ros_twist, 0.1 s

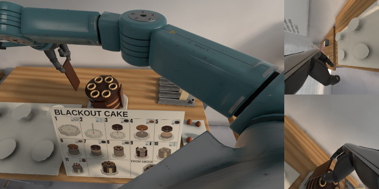R 603 -2 1142, 1 -1 -100, 85 -53 1, 34, tips 15 12 125, 15 77 125, 7 45 62. L 472 410 1052, -14 48 -87, -97 -26 1, 21, tips 15 -22 124, 16 -72 126, 6 -43 74. Base. Head -31 52. Camera 96 -38 1484, 53 -31 -79, -51 -86 0

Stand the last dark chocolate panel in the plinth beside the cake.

right_twist: {linear: {x: -0.003, y: 0.005, z: -0.175}, angular: {x: 0.00, y: 0.00, z: 0.00}}
right_gripper: {position: 0.019}
right_thumb: {thumb_x: 0.000, thumb_y: 0.000, thumb_z: 0.000}
right_index: {index_x: 0.000, index_y: 0.000, index_z: 0.000}
right_middle: {middle_x: 0.000, middle_y: 0.000, middle_z: 0.000}
left_twist: {linear: {x: 0.000, y: 0.000, z: 0.000}, angular: {x: 0.00, y: 0.00, z: 0.00}}
left_gripper: {position: 0.021}
left_thumb: {thumb_x: 0.000, thumb_y: 0.000, thumb_z: 0.000}
left_index: {index_x: 0.000, index_y: 0.000, index_z: 0.000}
left_middle: {middle_x: 0.000, middle_y: 0.000, middle_z: 0.000}
cmd_vel: {linear: {x: 0.000, y: 0.000}, angular: {z: 0.00}}
head: {pan: 0.00, tilt: 0.00}
